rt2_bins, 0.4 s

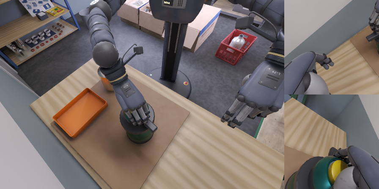R 696 15 236, 2 1 -100, 54 84 2, 89, tips 16 -6 125, 21 97 125, 3 98 125, -13 94 122, -27 90 109. L 658 292 347, 1 0 -100, -96 28 -1, 75, tips 15 -2 125, 24 -92 126, 6 -92 125, -10 -40 66, -21 -39 60. Base. Camera 901 138 701, -49 -23 -84, -35 94 -6

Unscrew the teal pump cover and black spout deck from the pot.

0 128 128 137 128 126 127 29 127 84 129 129 154 129 127 144 129 127 134 128 128 128 128 128 128 128 128 128 128 55 128 128 128 128 128 128 128 128 128 128 128 128 128 128 128 128 128 128
